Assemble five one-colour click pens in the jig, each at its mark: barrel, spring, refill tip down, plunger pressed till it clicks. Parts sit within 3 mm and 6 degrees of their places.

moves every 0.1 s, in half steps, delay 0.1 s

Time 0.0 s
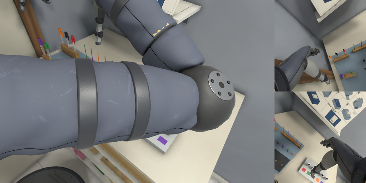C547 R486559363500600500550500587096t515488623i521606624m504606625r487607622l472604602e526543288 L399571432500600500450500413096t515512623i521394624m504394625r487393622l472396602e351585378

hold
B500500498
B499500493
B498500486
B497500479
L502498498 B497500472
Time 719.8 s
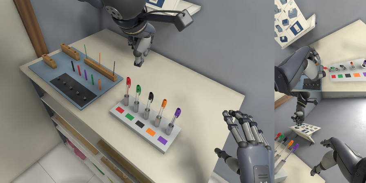C547 R565594303494542590497409542096t515488623i521606624m504606625r487607622l472604602e550566180 L510571347500600502463502407010t518472606i518436607m506457574r490460566l479461559e428517359

L507526505519546503500m500500501r500500501e475544512
Re502500500 L505526505525554504500e471548510
L505526503531560504500e465554509
L503524504539562504500e459562508
L500518500545564505500e458562504
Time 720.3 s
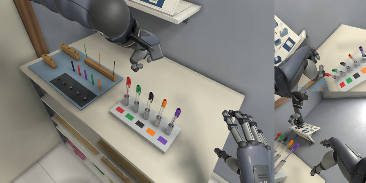C547 R565594303494542590497409542096t515488623i521606624m504606625r487607622l472604602e550566180 L512577349501598522427516433011t518472607i518434608m506457574r490460566l479461560e422529362

L497512496553564504500e454562501
L495508495559564505500e447560500
L493500491563560505500e447558496
L488492490567554504500e446556492
L486486486569548502500e448550489
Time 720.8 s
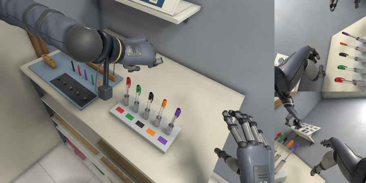C547 R565594303494542590497409542096t515488623i521606624m504606625r487607622l472604602e550566180 L512579350521577561404529497011t518472607i518434608m506457574r490460566l479461560e409545362

L483482482567542502500e450544489
L483478478565536503500e454538489
L483476478561528501500e460532488
L483476480552522498500e464524489
L485480482542518500500e470520490
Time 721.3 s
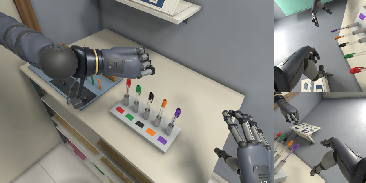C547 R565593303494542590497409542096t515488623i521606624m504606625r487607622l472604602e550566180 L508572345547532582412513545011t518472607i518434608m506457574r490460566l479461560e397556359

L490486485532512499500e478518491
L493492491520508499500e487510494
hold
hold
L500498500500500500500
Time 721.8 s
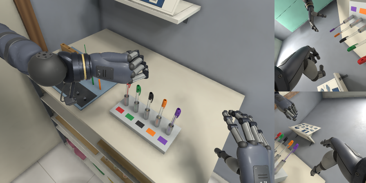C547 R565594303494542590497409542096t515488623i521606624m504606625r487607622l472604602e550566180 L506568342555511583417500556011t518472607i518434608m506457574r490460566l479461560e391559357

hold
hold
L500508500
L500520500
L500540498
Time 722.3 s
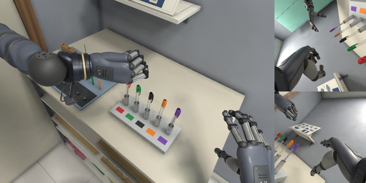C547 R565594303494542590497409542096t515488623i521606624m504606625r487607622l472604602e550566180 L506569342555511583417500556011t518472607i518434608m506457574r490460566l479461560e391560357

L500560500
L500574500
L500576500e493536477
L500564498e495526482
L500544500
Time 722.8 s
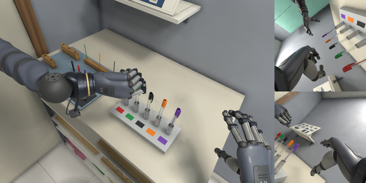C547 R565593303494542590497409542096t515488623i521606624m504606625r487607622l472604602e550566180 L506586342555511583417500556011t518472607i518434608m506457574r490460566l479461560e389569352

L500524500
L500510500
hold
Lt500499500i500501500
Lt500498499i500502499
Lt500495498i500505498m500500498r500500498l500500498
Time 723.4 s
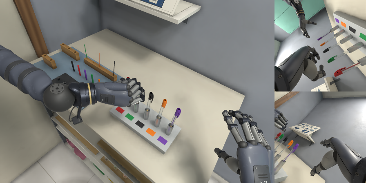C547 R565594303494542590497409542096t515488623i521606624m504606625r487607622l472604602e550566180 L506591342555511583417500556011t518471607i518435608m506457574r490460566l479461560e389571351

Lt500498499i500502499m499500500r500500499l500500499
Lt500496499i500504499m500500498r500500498l500500498
Lt500503501i500499501m500500501r500500501l501500501
Lt500502501
hold
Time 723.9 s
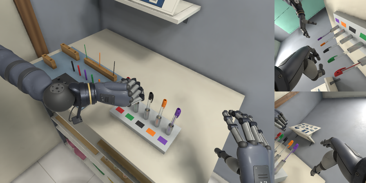C547 R565594303494542590497409542096t515488623i521606624m504606625r487607622l472604602e550566180 L506591342555511583417500556006t518469606i518438607m506457573r490460565l479461559e389571351

L498508500
L498520500
L500538500
L500556500
L498566500
